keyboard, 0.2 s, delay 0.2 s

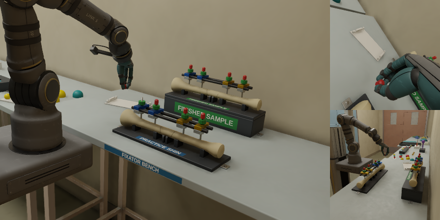R -120 276 1096, -1 100 0, 34 0 94, 5, tips 13 29 104, 20 47 105, 6 46 105. Base. Camera 423, 2 31 95, 100 -7 0

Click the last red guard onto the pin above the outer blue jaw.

> d19 r5 s25 q2 x5
